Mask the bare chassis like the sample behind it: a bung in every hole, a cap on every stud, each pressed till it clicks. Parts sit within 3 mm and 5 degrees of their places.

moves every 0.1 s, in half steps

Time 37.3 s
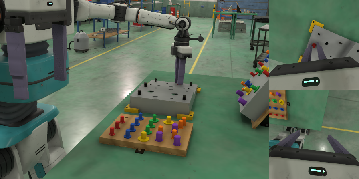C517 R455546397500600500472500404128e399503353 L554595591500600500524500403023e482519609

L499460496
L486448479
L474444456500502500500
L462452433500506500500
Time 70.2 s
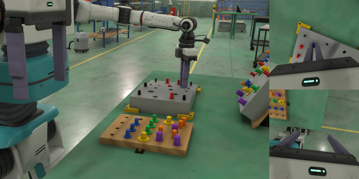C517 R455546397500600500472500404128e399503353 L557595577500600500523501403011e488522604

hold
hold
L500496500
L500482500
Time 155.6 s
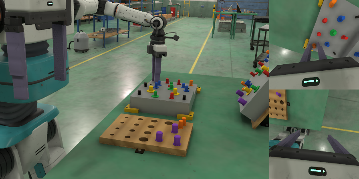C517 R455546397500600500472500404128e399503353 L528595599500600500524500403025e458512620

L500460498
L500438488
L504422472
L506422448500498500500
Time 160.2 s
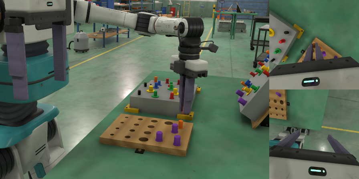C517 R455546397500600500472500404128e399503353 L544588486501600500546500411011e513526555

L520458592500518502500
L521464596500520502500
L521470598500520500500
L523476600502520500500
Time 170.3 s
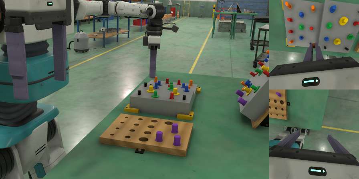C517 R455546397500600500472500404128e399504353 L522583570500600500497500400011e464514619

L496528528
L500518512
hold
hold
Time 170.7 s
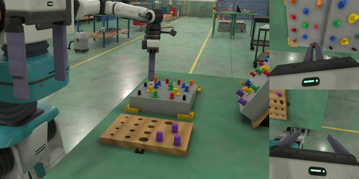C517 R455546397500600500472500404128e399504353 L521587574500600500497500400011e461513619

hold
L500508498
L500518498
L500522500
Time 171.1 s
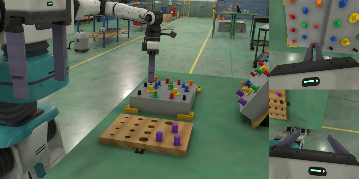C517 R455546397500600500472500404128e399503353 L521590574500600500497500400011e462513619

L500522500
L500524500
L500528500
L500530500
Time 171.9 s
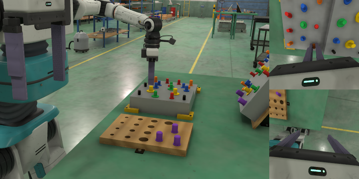C517 R455546397500600500472500404128e399503353 L521596574501600500497500400013e463514619

L498522500500500502496
L498522500500500502509
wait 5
L500512500
L498502500500500502512
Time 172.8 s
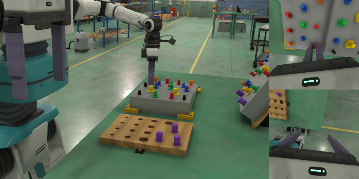C517 R455546397500600500472500404128e399504353 L521596574501600500498500400013e463514619

L498500500
L500494500
L500480500
L500464498
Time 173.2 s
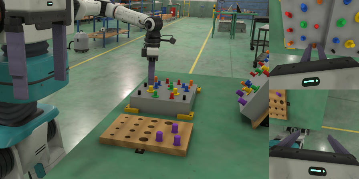C517 R455546397500600500472500404128e399504353 L521595574500600500498500400025e462514619

L502442488
L503428474500500500504
L506430450500504500500
L508440428500506502500
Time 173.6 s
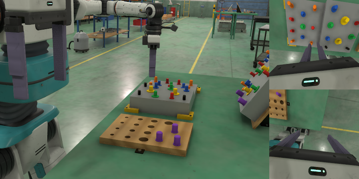C517 R455546397500600500472500404128e399503353 L522580568501600500496500400025e465514618

Re500502500 L509454414502506502500e572510466
L509468406500506500500
L512478402500508500500
L510488402500508502500
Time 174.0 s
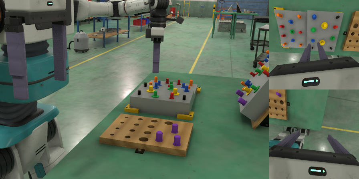C517 R455546397500600500472500404128e400504353 L524572547500600500491500400029e482517609

L510494400500508500500
L512498398498506500500
L512502400498506500500
L510506400498508500500
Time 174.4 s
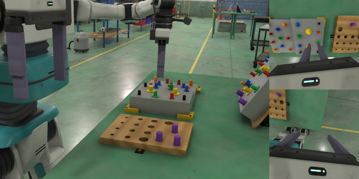C517 R455546397500600500472500404128e400504353 L527571525500600500486500401029e498519593

L510510400500508500500
L510512400500506500500e545504417
L510516400498508498500e537502420
L512518402498508498500
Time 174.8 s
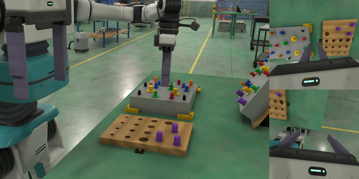C517 R455546397500600500472500404128e400503353 L529574503500600501480501402029e509520574

L512522402498506500500
L512526402498506500500
L509530404498508498500
L510534408498508498500
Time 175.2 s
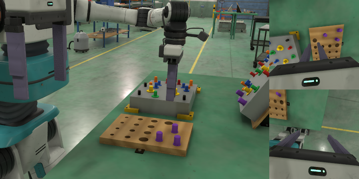C517 R455546397500600500472500404128e399503353 L531580481500600501475501403029e513522553

L510538420498506500500
L507542434498504500500
L505538456
L505530476
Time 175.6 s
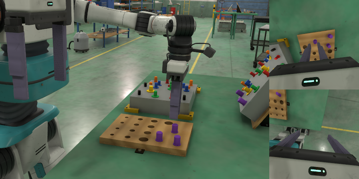C517 R455546397500600500472500404128e399503353 L533588467499600501472500404029e513525539

L502518492
hold
hold
hold
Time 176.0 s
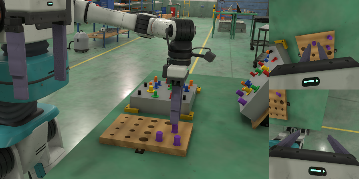C517 R455546397500600500472500404128e399504353 L533590466500600500472500404029e513526538

L502522500
L502540500
L500536500
L500522500500500500486
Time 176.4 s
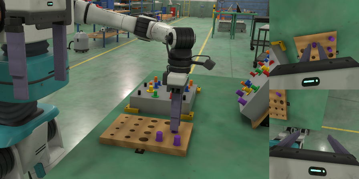C517 R455546397500600500472500404128e399504353 L533596466500600500472500404029e512529538

L500512500
L500506500
hold
L500500500
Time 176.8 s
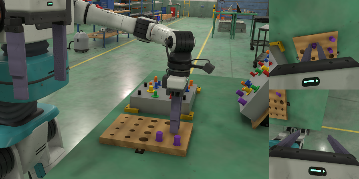C517 R455546397500600500472500404128e399504353 L533598466500600500472500404017e512530538

hold
hold
hold
hold
L500482502
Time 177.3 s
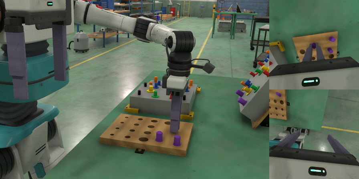C517 R455546397500600500472500404128e399504353 L533598466499600500472500404016e512530538

L498464508
L493458535
L485460566
L482464588
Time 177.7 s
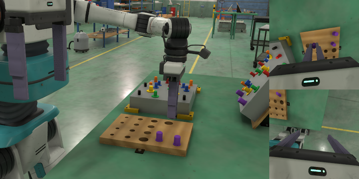C517 R455546397500600500472500404128e399504353 L531589476500600500472500404016e513526546

L480470598
L479474602
L477476602
L477478604
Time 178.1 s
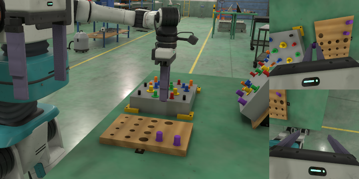C517 R455546397500600500472500404128e399504353 L526583498501600499472500404016e510524569

L477480604
L477482604
L477484605
L479486606
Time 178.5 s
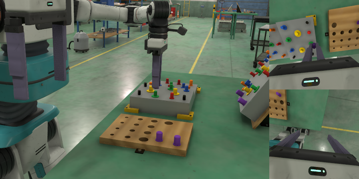C517 R455546397500600500472500404128e399504353 L521579521500600499472499404016e500521590

L479488606
L479490604
L477496604
L479502594
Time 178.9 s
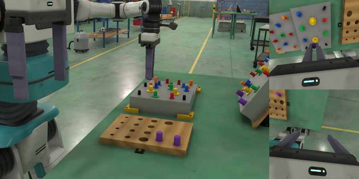C517 R455546397500600500472500404128e399504353 L516577544500600499472500404016e483518608

L484508580
L489516557
L493520533
L497512516
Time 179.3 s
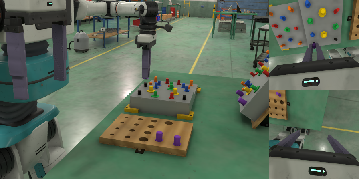C517 R455546397500600500472500404128e399504353 L514580555500600500472500404016e471515616

hold
hold
hold
L500510500
L500518500
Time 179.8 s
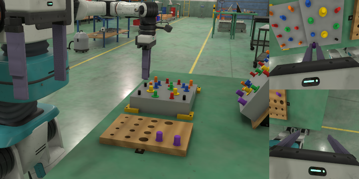C517 R455546397500600500472500404128e399504353 L514581555500600500472500404016e470515616

L500522500
L500522500
L500524500
L500526500
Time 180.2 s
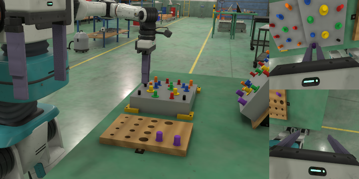C517 R455546397500600500472500404128e399504353 L514586555499600500472500404016e470516616

L500532500
L500532500
L500524500
L500522500500500500500
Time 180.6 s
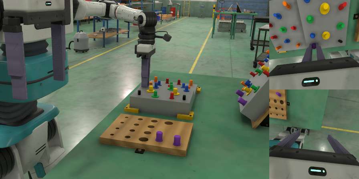C517 R455546397500600500472500404128e399503353 L514589555500600500472500404017e470517616

hold
hold
L500512500
L500502500500502502512
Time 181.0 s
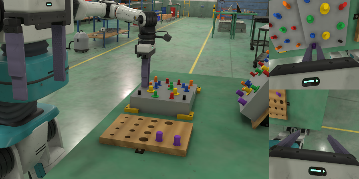C517 R455546397500600500472500404128e399504353 L514589555500600500472500404017e470517616

L500500500
hold
hold
hold
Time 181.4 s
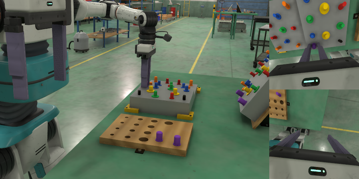C517 R455546397500600500472500404128e399504353 L514590555500600500471500404029e470517616

hold
L500496500
L500482500
L500462498
L501440486
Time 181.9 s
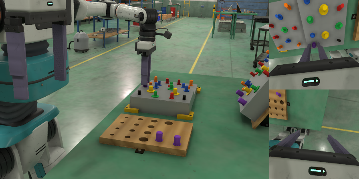C517 R455546397500600500472500404128e399503353 L514585555500600500471500404029e470516616

L500430469
L503434444500500500500
L504448419e577500452
L505466403
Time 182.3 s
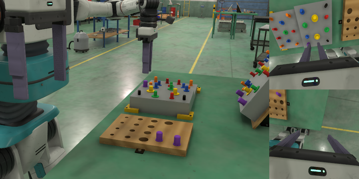C517 R455546397500600500472500404128e399504353 L515571543500600500471500404029e481516609

L506480397
L505494395
L507504395
L505510395
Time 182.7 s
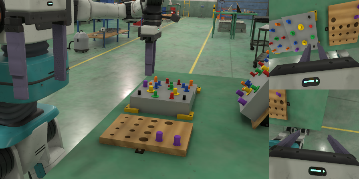C517 R455546397500600500472500404128e400504353 L516569520500600500472500404029e500518591

L505512395
L504516397
L506520397
L506524399
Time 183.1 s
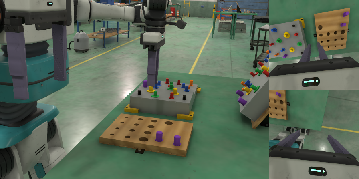C517 R455546397500600500472500404128e400504353 L517572497499600501471501404029e510520570

L506526399
L506530399
L506532399
L506534401
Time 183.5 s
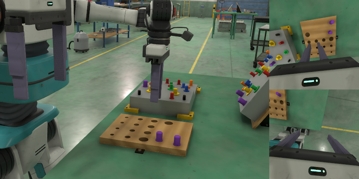C517 R455546397500600500472500404128e400504353 L519579474499600501472501404029e514522548

L505536403
L505538413
L507538426
L504534448
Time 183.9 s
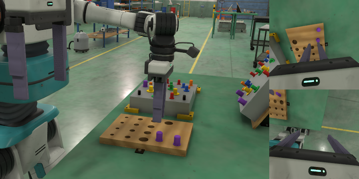C517 R455546397500600500472500404128e400504353 L519587455499600501472501404029e512525529

L504526468
L505514487
hold
hold
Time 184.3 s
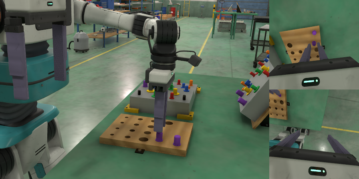C517 R455546397500600500472500404128e400504353 L520590451500600500471500404029e510526525

hold
hold
L500522500
L500540500
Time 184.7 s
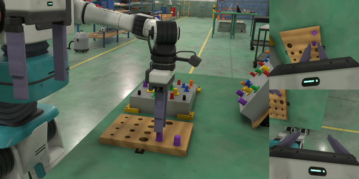C517 R455546397500600500472500404128e400504353 L520592451500600500471500404029e510527526

L500536500
L500522500500500500486
L500512500
L500506500
